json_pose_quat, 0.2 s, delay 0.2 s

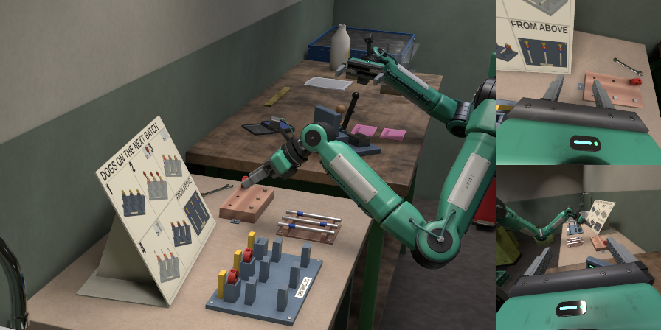R 591 -9 296, -19 98 -7, 98 19 7, 110. L 568 592 133, 73 24 -64, 30 -95 -1, 58. Base. Camera -426 2154 812, 51 -79 -33, -83 -56 6
{"right": {"position": [0.591, -0.009, 0.296], "rotation": [0.508, -0.446, -0.580, -0.454], "gripper": 0.110}, "left": {"position": [0.568, 0.592, 0.133], "rotation": [0.070, -0.895, -0.134, -0.419], "gripper": 0.058}, "base": [0.000, 0.000, 0.000]}

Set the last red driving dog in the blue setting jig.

{"right": {"position": [0.591, -0.010, 0.296], "rotation": [0.508, -0.445, -0.580, -0.454]}, "left": {"position": [0.623, 0.510, 0.129], "rotation": [0.064, -0.894, -0.136, -0.421]}}
